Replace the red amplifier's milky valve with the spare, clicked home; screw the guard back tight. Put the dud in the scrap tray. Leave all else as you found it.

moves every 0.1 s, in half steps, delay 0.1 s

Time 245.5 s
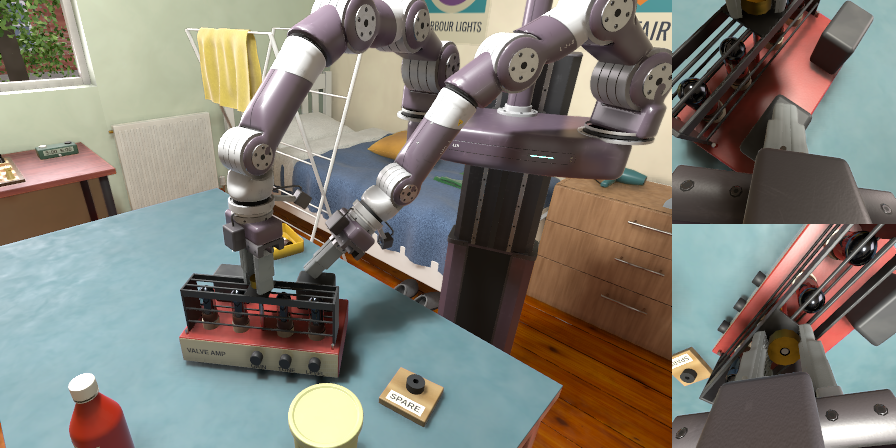C527 R467604394500600500439500579030e503501435 L488608411431569477469500595000e572516435

R506498502499614497500
R506498502498614499500
R506498502498616499500
R506498501498616499500
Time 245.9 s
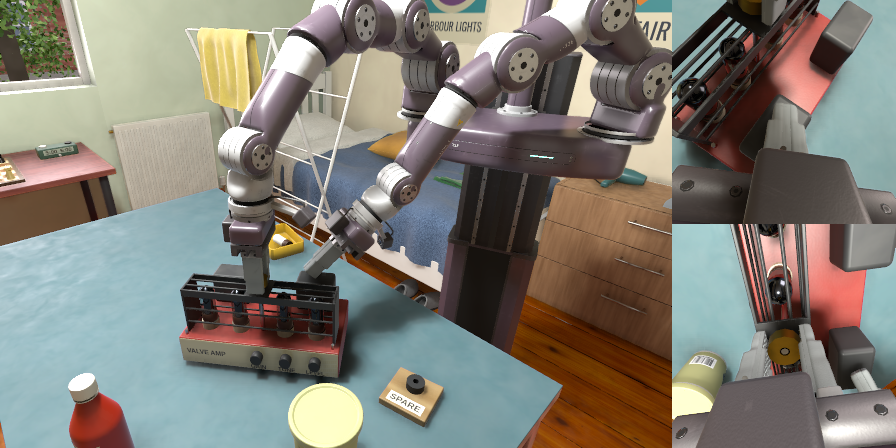C527 R467604395500600500517500598029e503501435 L488608411431569477469500595000e572516435

R506498501498616499500
R506498501498616499500
R504498500498616499500
R504498500498616499500
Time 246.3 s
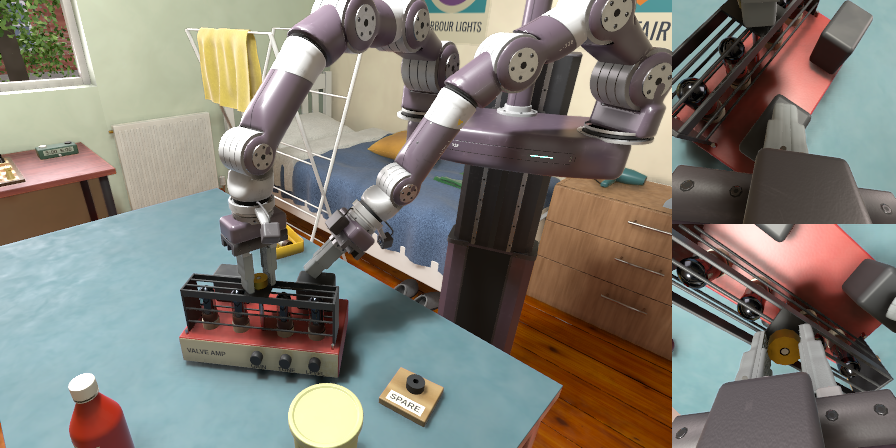C527 R467604395500600500585500553029e503501435 L488608411431569477469500595000e572516435

R504498500498614499500
R504498500498614499500
R504498500498608499500
R503498499498570499500
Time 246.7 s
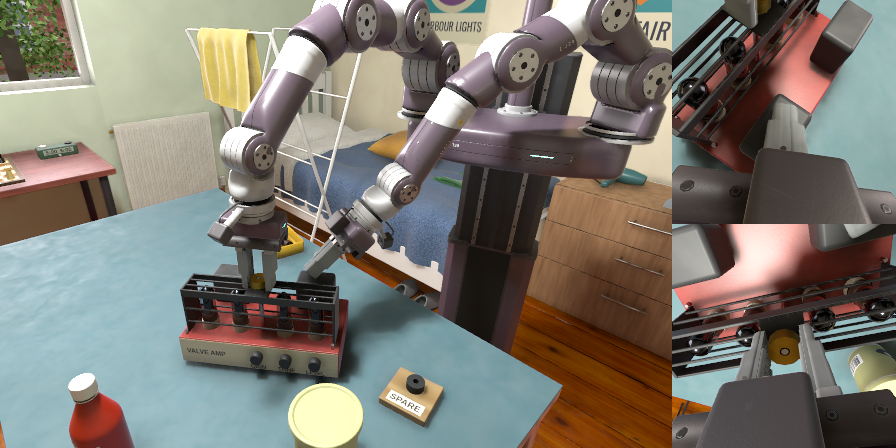C527 R467604395500600500597500474029e503501435 L488608411431569477469500595000e572516435

R503498499500528500500
hold
hold
hold
hold
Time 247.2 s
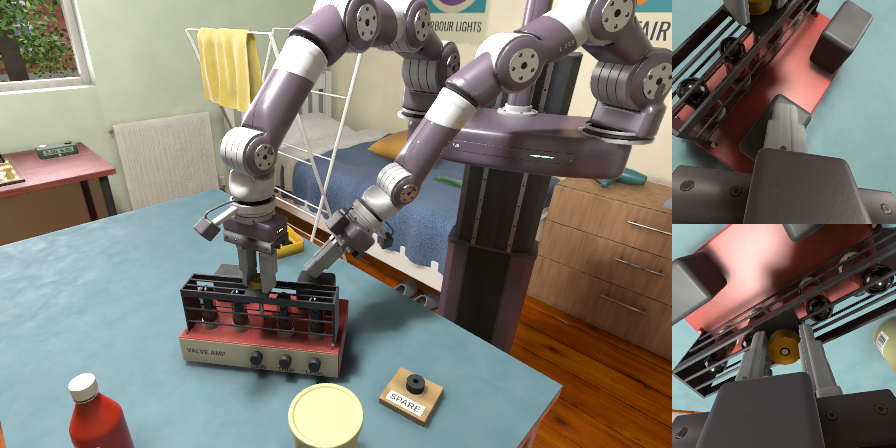C527 R468604395499600500589501454029e503501435 L488608411431569477469500595000e572516435

R503498499500500500510
hold
hold
hold
R502500501500474500500
